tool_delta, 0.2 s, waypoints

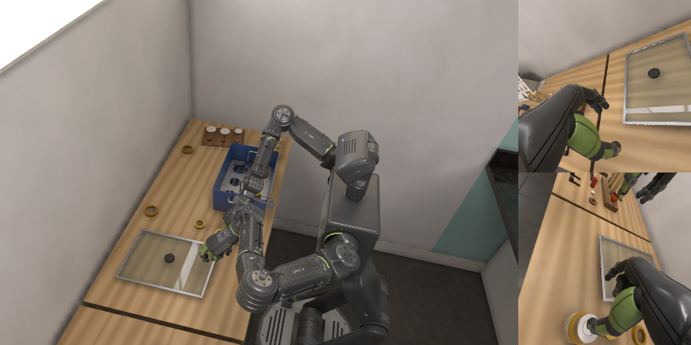R 19 1244 980, 1 100 1, -62 1 -79, 48, tips 15 4 124, 15 90 124, 6 44 74, -10 40 66, -22 39 59. L -44 1139 804, 0 100 0, 95 0 31, 58, tips 15 -10 125, 24 -83 126, 6 -84 125, -10 -40 66, -21 -39 60. Base. Camera 1348, 6 68 73, 100 -9 0

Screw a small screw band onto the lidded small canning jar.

R486499500500500483501t500500500i500500500m500500500r500500499l500500500 L499500500500500500500t500500500i500500500m500500500l500500500 B500500500
